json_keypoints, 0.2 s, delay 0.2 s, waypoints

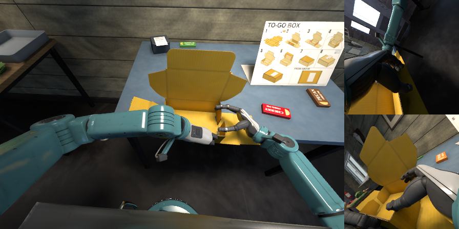R 465 -160 885, 1 99 -12, 99 1 12, 84, tips 20 -2 125, 21 96 126, 2 98 126. L 375 -75 862, 31 -8 -95, 3 100 -8, 56, tips 15 -12 125, 21 -82 125, 4 -82 125. Base. Head 4 54. Camera 151 6 1325, 59 4 -81, 7 -100 0
{"right": {"points": [464.3, -279.3, 899.9, 414.0, -160.5, 878.7, 516.9, -159.9, 891.2], "thumb": [19.7, -1.9, 124.7], "index": [20.8, 95.7, 125.6], "middle": [1.9, 97.9, 125.5]}, "left": {"points": [337.6, -64.8, 975.5, 375.8, -37.1, 858.9, 373.9, -112.7, 864.9], "thumb": [14.8, -11.6, 124.5], "index": [20.9, -82.4, 125.2], "middle": [3.9, -82.5, 125.5]}, "base": [0.0, 0.0, 0.000], "head": [0.070, 0.942]}

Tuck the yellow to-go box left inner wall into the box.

{"right": {"points": [464.4, -273.4, 893.1, 413.5, -154.6, 873.5, 516.6, -153.9, 884.3], "thumb": [11.0, -2.7, 124.4], "index": [20.7, 95.9, 125.9], "middle": [-0.1, 95.9, 125.5]}, "left": {"points": [339.7, -64.4, 975.6, 377.0, -36.6, 858.7, 375.1, -112.4, 864.8], "thumb": [14.8, -10.9, 124.8], "index": [20.9, -82.9, 125.3], "middle": [3.3, -84.2, 124.9]}, "base": [0.5, 0.1, 0.000], "head": [0.072, 0.942]}
